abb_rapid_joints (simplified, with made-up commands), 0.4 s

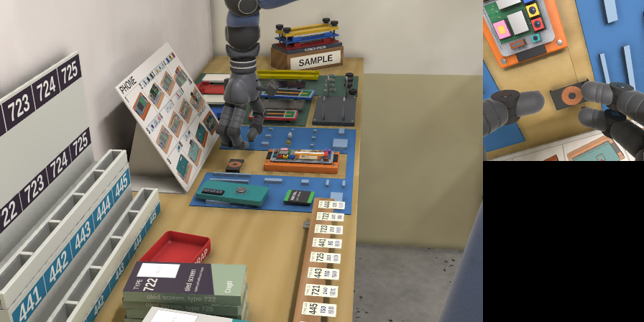R joints 113 31 -122 87 -70 22 42, 868 -228 56, -1 3 -100, -23 97 4, 36, tips 0 -31 159, 15 27 160, -15 27 160. Torso joints 549. Camera -144 774 657, 65 -64 -41, -71 -70 -4
MoveAbsJ [113.1,30.9,-122.0,87.5,-70.0,21.9,41.8], v10, fine, tool0;
g_MoveTo 35.9;
Set_thumb [0.0,-31.3,158.8];
Set_index [15.2,27.0,160.0];
Set_middle [-15.2,27.1,160.0];
Set_torso [548.6];

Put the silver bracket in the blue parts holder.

MoveAbsJ [112.8,33.9,-120.1,90.3,-71.0,19.6,58.4], v60, fine, tool0;
g_MoveTo 13.0;
Set_thumb [0.0,-18.9,158.5];
Set_index [15.2,15.8,160.1];
Set_middle [-15.2,15.8,160.1];
